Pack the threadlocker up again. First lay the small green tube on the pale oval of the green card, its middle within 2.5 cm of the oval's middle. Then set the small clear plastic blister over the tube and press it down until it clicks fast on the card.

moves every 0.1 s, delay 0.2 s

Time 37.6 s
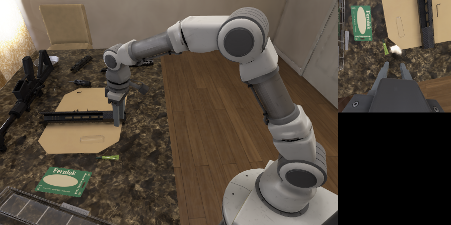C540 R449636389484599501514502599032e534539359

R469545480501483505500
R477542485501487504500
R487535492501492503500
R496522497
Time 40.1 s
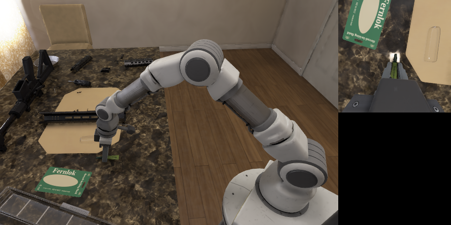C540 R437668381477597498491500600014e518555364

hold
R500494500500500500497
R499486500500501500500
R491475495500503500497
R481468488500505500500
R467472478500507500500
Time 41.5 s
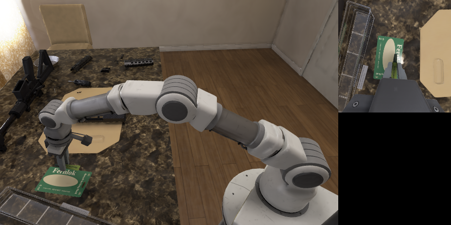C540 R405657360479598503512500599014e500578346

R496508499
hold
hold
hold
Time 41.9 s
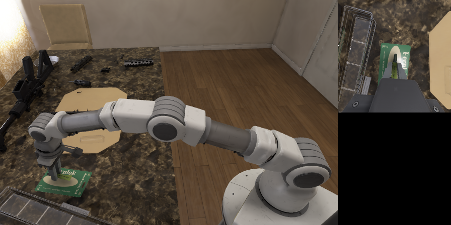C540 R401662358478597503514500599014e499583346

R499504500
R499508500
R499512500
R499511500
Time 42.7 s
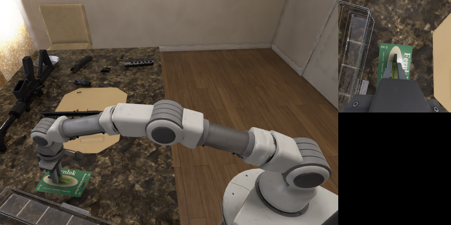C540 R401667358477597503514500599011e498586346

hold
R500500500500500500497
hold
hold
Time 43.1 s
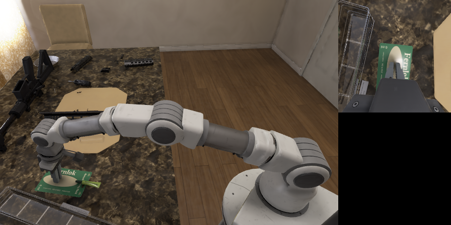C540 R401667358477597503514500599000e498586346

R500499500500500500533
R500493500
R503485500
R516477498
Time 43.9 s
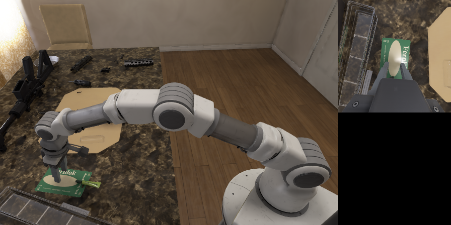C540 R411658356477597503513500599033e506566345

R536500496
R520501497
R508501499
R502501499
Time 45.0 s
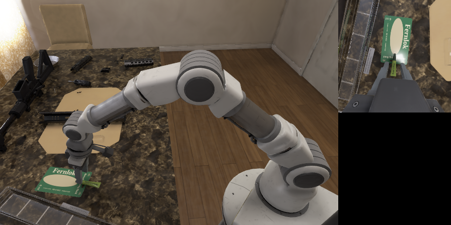C540 R426657354477597503513500599033e515553344

R500519499500498500500
R500518499500499500497
R500515500
R500512500500500500497
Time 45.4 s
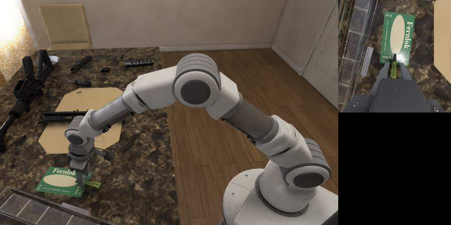C540 R426664354477597502511500599027e512556345

R500507500
R500503500500500500497
hold
R500501500500500500497
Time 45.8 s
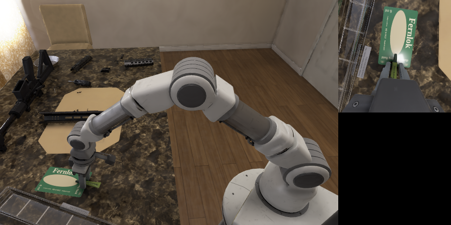C540 R426667354477597502511500599021e511557345

hold
R500500500500500500497
hold
R500500500500500500497
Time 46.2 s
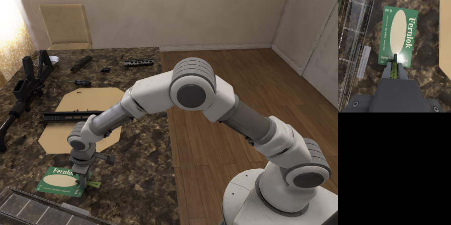C540 R426667354477597502511500599015e511557345

R500500500
R500500500500500500497
R500494500
R498487500
R485481502
R468480504500501500500
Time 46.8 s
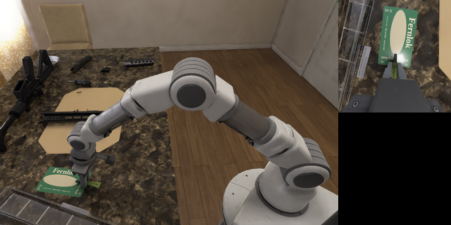C540 R426666354477597502511500599014e512557345

R454487507500502500500
R447495508500503500497
R454503507
R466507504
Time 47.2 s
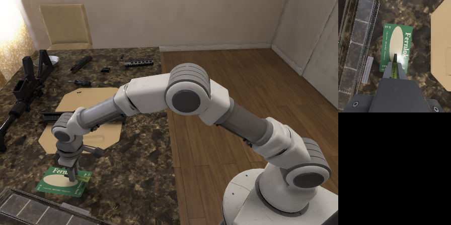C540 R413659356478597503513500599014e504569345

R481505502
R492503501
hold
hold
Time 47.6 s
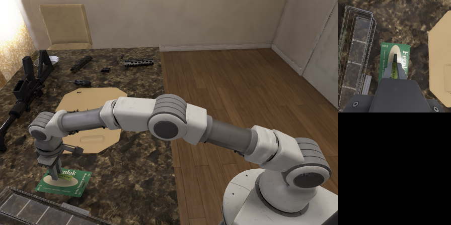C540 R401662358478598503514500599014e499583346

hold
R498504500
R498509500
R498513500
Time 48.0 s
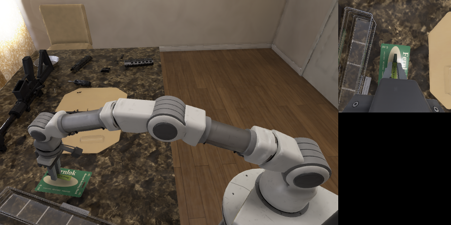C540 R401662358477597503514500599014e499583346

R499512500
R500509500
R500506500
hold
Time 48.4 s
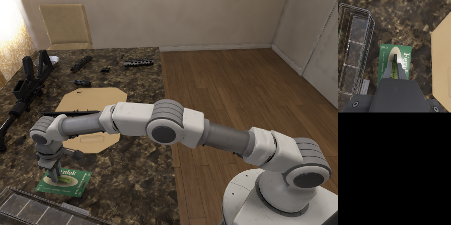C540 R401667358477597503514500599014e498586346

hold
hold
hold
R500501500500501500534
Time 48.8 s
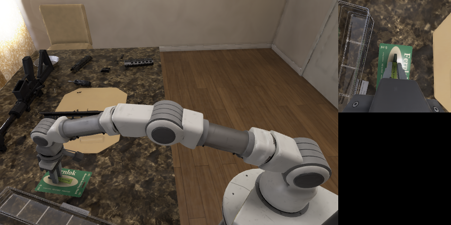C540 R401667358477597503514500599014e498586346

hold
hold
hold
R500499500
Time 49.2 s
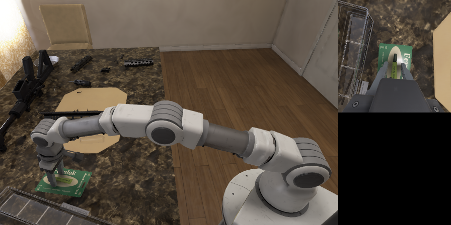C540 R401667358477597503515500599048e498586346

R500493500
R500484501500499500500
R502470506500497500500
R505461514500496500500
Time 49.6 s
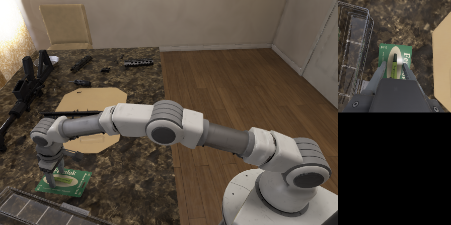C540 R401663358477597503514500599048e498585346

R511464529500495500500
R516476543500494500500
R520488553500493500500
R521494555500493500500
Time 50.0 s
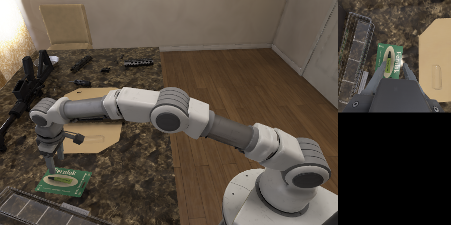C540 R404652368477597502508500600048e502576352

R521498555500493500500
R520499555500493500500
R520503554500493500500
R519507550500494499500
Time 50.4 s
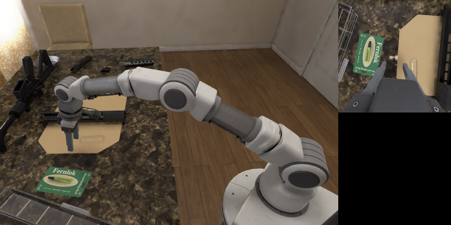C540 R413650392477597499497500600048e507572364

R514514536500496499500
R507518520
R502515507
hold
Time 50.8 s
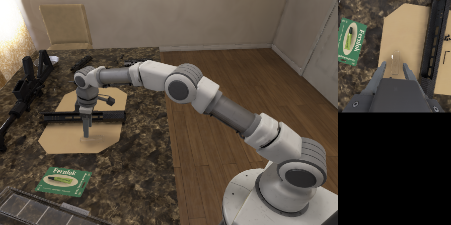C540 R418655405478597498492500600048e510576373

R500501500
R500500500
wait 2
R500507499500499500497
R500514499
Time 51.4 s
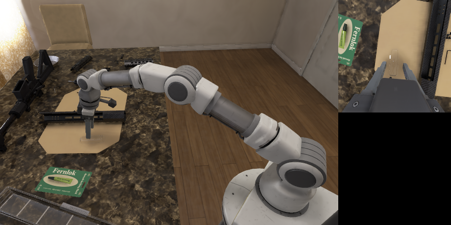C540 R418657405478597498492500600048e509577373

R500519499500499500497
R500519499500500501497
R500516499500500500497
R500512500500500500497
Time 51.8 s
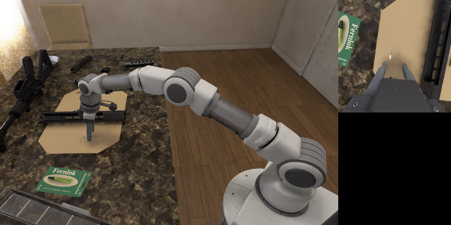C540 R418663405477597498491500600042e509579374

R500507500500500500497
R500504500500500500497
R500501500500500500497
R500501500500500500497
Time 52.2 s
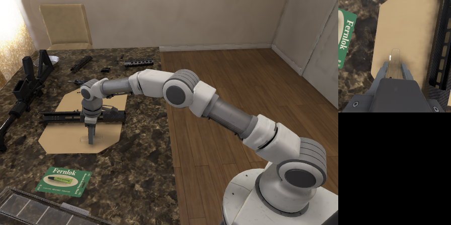C540 R418666405477597498491500600036e508580374

R500500500500500500497
R500500500500500500497
R500500500500500500497
R500500500500500500497
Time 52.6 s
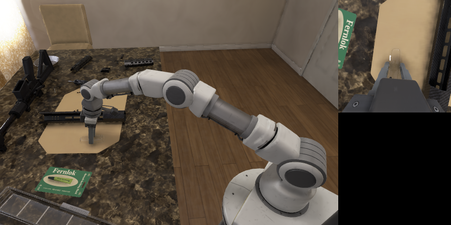C540 R418667405478597498491500600030e508581374

hold
R500500500500500500497
hold
R500495500
R500489500500500500497
R498478494500502500500
R495469484500504500500
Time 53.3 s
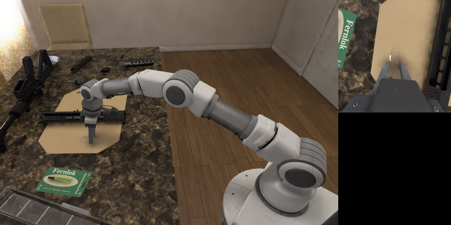C540 R418666405477597498491500600029e508580374

R490470469500505500500
R486481458500506500500
R484492450500507500500
R483496447500507500500
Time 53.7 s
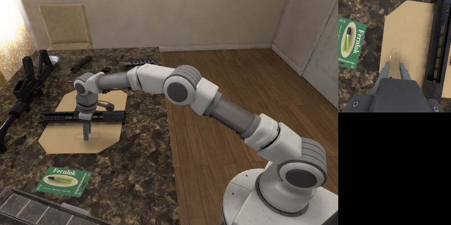C540 R416655397477597499496500600029e508573367

R483499447500507500500
R482500447500507500500
R483503447500507500500
R484507450500506500500
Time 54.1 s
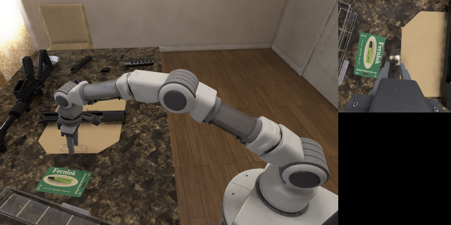C540 R409654376477597501506500600029e504573355

R488514462500505500500
R493519479
R497516492
R499508498
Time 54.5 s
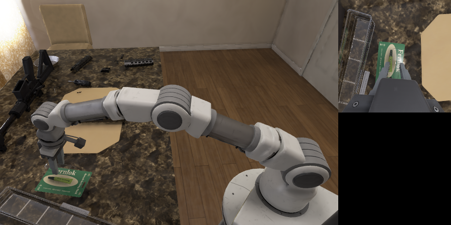C540 R403657359478597503514500599029e500578346

R499502499
hold
hold
hold
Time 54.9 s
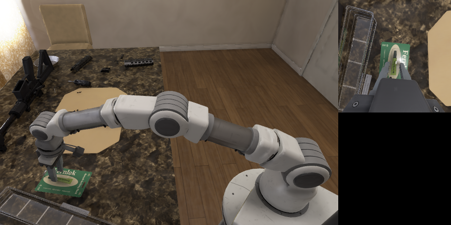C540 R403661357477597503514500599029e500579346

R500505500
R501510500
R501513500
R500512500
R500511500
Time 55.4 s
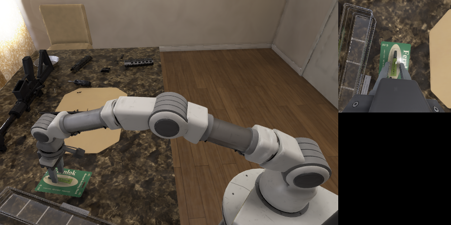C540 R403664357477597503514500599029e500580346

R500508500
hold
R500501500
hold
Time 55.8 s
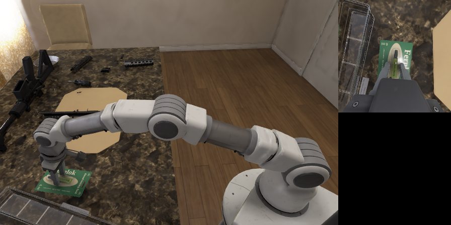C540 R403667357477597503514500599029e499581346

hold
R500501500500500500508
hold
hold
hold
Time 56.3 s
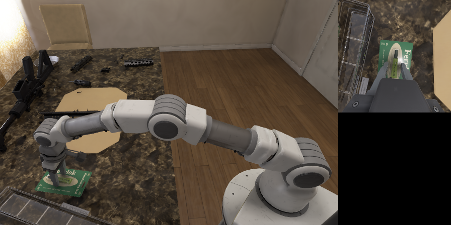C540 R403667357477597503514500599037e499581346

R499497500
R497493500
R496489500
R495487500
R496489500
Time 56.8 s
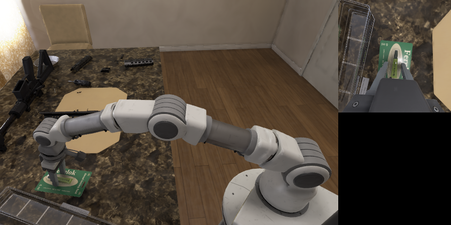C540 R402665357477597503514500599037e499582346

hold
hold
hold
R500500500500500500472
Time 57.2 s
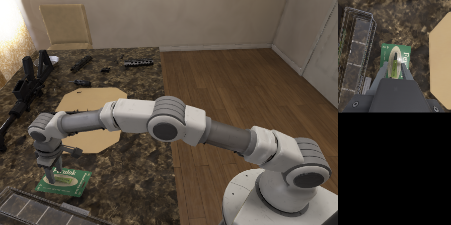C540 R401662357477597503514500599037e499582346

hold
hold
hold
hold
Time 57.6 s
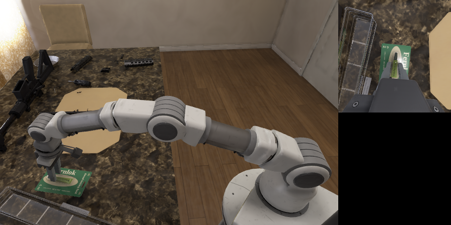C540 R401662357477597503514500599007e499582346

hold
R500501501
R500504501
R500505500
R500506500
hold
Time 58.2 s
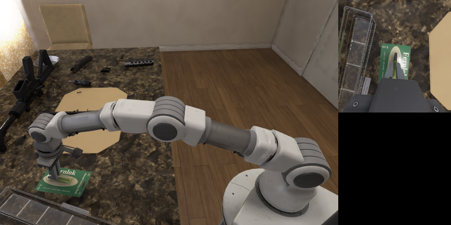C540 R401663358477597503514500599007e499583346

R500503500
hold
hold
R500507500
R500512500
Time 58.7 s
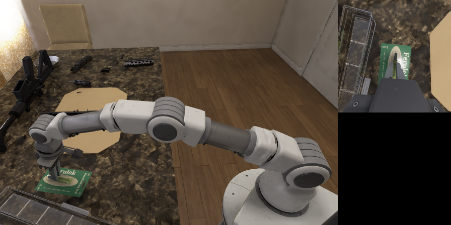C540 R401663358477597503514500599007e498583346

R500516500
R500520500
R500520500
R500519500
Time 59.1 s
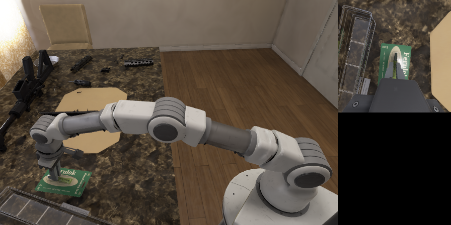C540 R401664358476597503514500599007e498583346

R500511500
R500503500
R500500500
hold
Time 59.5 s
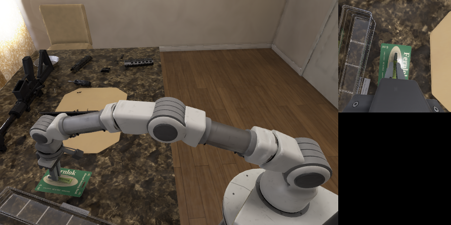C540 R401664358477597503514500599007e498584346

hold
R500495500500500500540
R501488500500500500540
R505475499500500500540
R512465498500500500540
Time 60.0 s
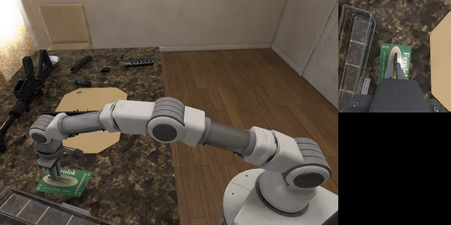C540 R401663358477597503514500599021e499582346

R520459497500500500537
R528459496
R532462496
R530467496
